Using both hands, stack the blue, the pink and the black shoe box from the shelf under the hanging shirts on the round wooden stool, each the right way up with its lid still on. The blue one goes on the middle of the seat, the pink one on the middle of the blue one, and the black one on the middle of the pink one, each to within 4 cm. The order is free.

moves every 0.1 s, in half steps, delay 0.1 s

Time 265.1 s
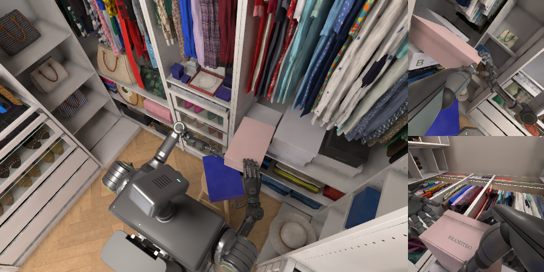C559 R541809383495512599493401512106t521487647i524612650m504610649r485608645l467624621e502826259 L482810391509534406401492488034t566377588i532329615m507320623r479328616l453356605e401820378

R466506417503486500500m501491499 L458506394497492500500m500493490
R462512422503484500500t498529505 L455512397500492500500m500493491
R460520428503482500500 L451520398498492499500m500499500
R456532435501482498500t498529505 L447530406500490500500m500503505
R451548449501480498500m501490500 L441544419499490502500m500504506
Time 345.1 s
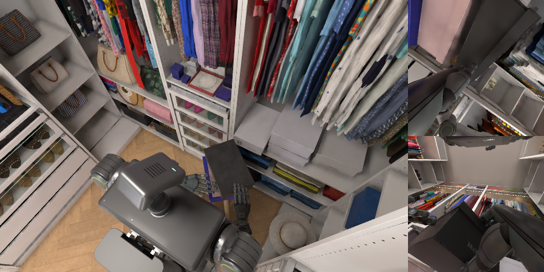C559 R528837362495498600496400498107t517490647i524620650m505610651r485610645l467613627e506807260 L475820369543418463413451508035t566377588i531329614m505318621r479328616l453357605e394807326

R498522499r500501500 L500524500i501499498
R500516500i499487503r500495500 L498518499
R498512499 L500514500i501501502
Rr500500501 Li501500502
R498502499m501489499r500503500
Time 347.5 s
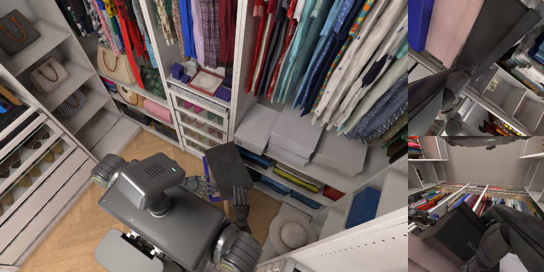C559 R528843362494499600496400499107t518491647i524621649m504611650r485612645l467613627e510808264 L475826369543418463413451508035t566377588i532329616m505318621r479328616l453357605e396807330

Li501500499
Rr500497500 Li501499498
Rr500497500
Rr500497500 Li501500500
hold
Rt499532503
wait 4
Rt499531503l500499501 L498498499
Rt499515503i500494502m501494500r500499500l500501500 L488494495
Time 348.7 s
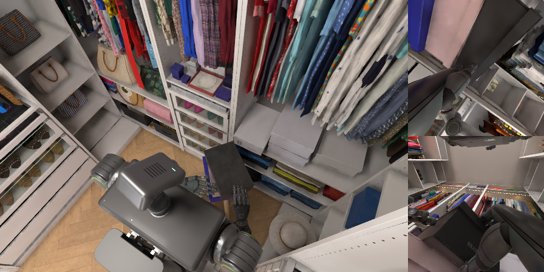C559 R528843362494499600496400499107t518491647i524621649m504611650r485611645l467613627e510808264 L475826369543418463413451508035t566377588i532329615m505318621r479328616l453357605e396807330

Rt500499500i500500501m500500501r500501500l500500499 L475488492i500500499
Ri500501500m500501500l500501500 L461480484i499500500
Rr500501500 L452476482
Rt500502501i500499500m500501500r500501500l501500500 L454478483
R501498496t500501501i500501500m500501500r500502500l500501499 L462482485
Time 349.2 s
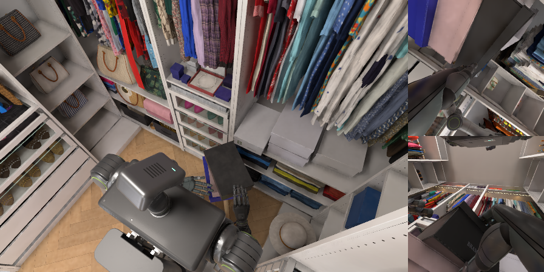C559 R528843362494499600496400498113t518487647i524623649m504613651r485612645l467614627e510808265 L467822366543418463413451508035t566377588i532329615m505318621r479328616l453357605e389806325

R506498484t500498500i500505498m500506500r500506500l500504498 L477488490
R511496470t500496498i501510494m500516497r500513499l500505498
R515492455t500492495i501511493m500518494r500517496l500506497
R518482452t499492496m500512495r500513496l500509495
R515458465t500497497i500503498l499511493
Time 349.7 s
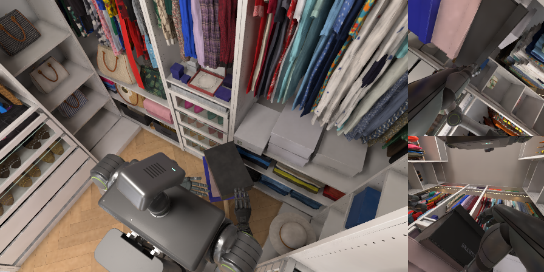C559 R530842355494499600495400498114t518479643i525634642m504631646r485630642l467622623e510807259 L465821365543418463413451508035t566377588i532329615m505318621r479328616l453357605e387806323

R509436487t500500499i500500501
R498438509t500501501i500498502l500504497
R492458525t500500501i500497502
R487480533
R487492539
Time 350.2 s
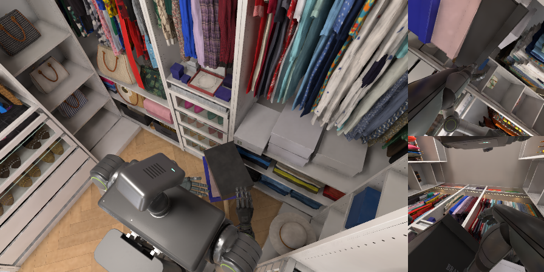C559 R531832357494499600495400499114t518479643i525632644m504632645r485632641l467630617e504806253 L464821365543418463413451508035t566377588i532329615m505318621r479328616l453357605e387806323

R486496541
R484498542t500501500
R486498541
R488498535
R492498522
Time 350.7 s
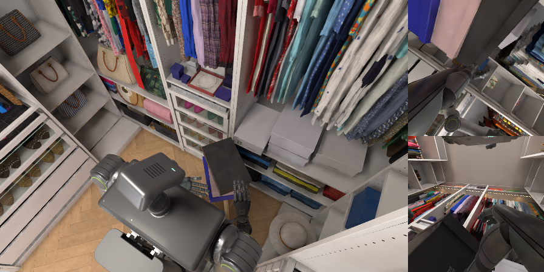C559 R528832365494499600495400498114t517479643i525632644m504632645r485632641l467630617e503807259 L465821365543418463413451508035t566377588i532329615m505318621r479328616l453356605e387806323

hold
Rt501502500
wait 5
R501500498
hold
Rt500499500
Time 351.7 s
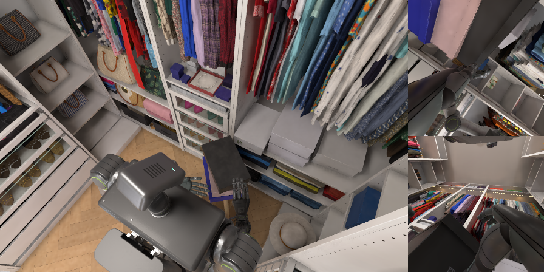C559 R527832367494499600495400498114t518480642i525632644m504632645r485632641l467630617e503807261 L465821365543418463413451508035t566377588i532329615m505318621r479328616l453356605e387806323

hold
Rt500499501
hold
R502496491 L494494500
R506492478t500501499 L486486504
R513484461 L471476509
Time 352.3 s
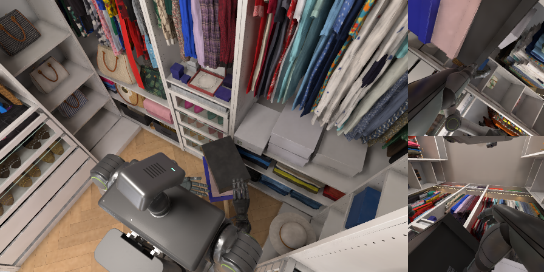C559 R527832367494499600496400498114t518479643i525632644m504632645r485632641l467630617e503807261 L464821366543418463413451508035t566377588i532329615m505318621r479328616l453356605e387806323

R519478442 L455464511
R522472429t500499500 L446456514
R523472425 L444452515
R521476431 L450456515
R518482446 L461466511
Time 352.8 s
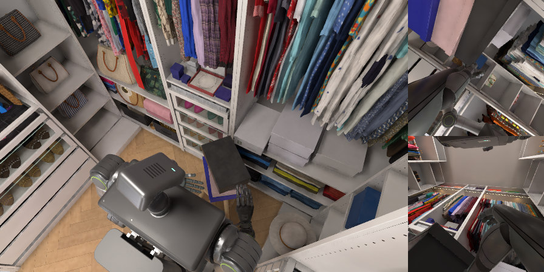C559 R532827353494499600495400499114t518480643i525632644m504632645r485632641l467630617e502805246 L454812369543418463413451508035t566377588i532329615m505318621r479328616l453356605e375803322

R512486465 L475476507
L487488502
hold
hold
hold
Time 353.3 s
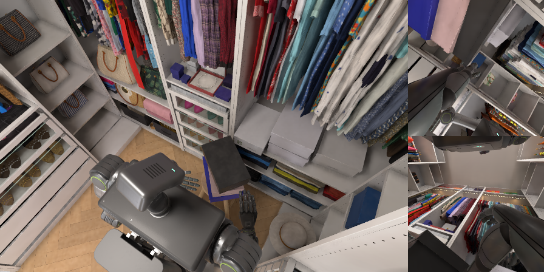C559 R534825348494499600495400498114t518480643i525632644m504632645r485632641l467630617e502804243 L450808370543418463413451508035t566377588i532329615m505318621r479328616l453356605e372802322

hold
Ll500501501
Ll500498497
hold
Ll499496495
R500500497
hold
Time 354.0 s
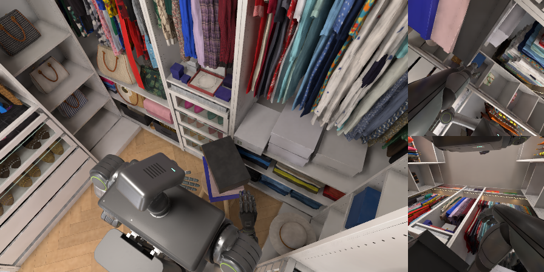C559 R534825348494498600496400498114t518480643i525632644m504632645r485632641l467630617e502804243 L450808370543418463413451508035t566377588i532329615m505318621r479328616l453357605e372802322

hold
hold
hold
hold
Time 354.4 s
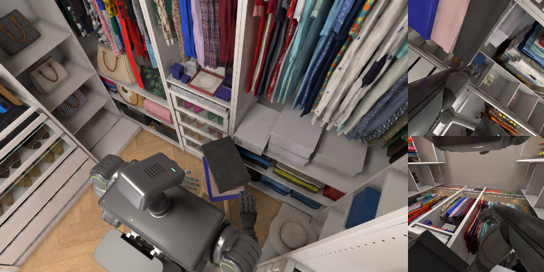C559 R534825348494498600496400498114t518480643i525632644m504632645r485632641l467630617e502804243 L450808370543418463413451508035t566377588i532329615m505318621r479328616l453356605e372802322

hold
Ll500501501
Ll500498497
hold
Ll499496495
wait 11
Ll500501501
Ll500498497
done
